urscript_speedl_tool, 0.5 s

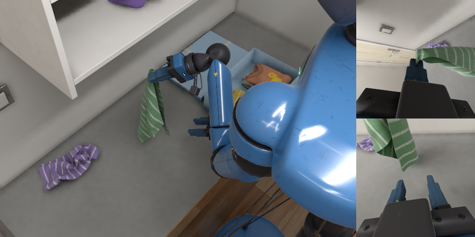R 81 1172 868, -79 51 33, 39 0 92, 45. L -67 898 864, -89 46 2, 45 86 22, 2. Base. Camera 1333, 1 79 61, 100 -1 0

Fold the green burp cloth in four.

speedl(in_tool([0.005, -0.045, 0.039, -0.49, 0.06, 0.28]), a=5) # right
rq_move(133) # right
speedl(in_tool([0.035, 0.009, 0.005, 0.16, -0.23, -0.24]), a=5) # left
rq_move(255) # left
set_base([0.000, 0.000, 0.000])
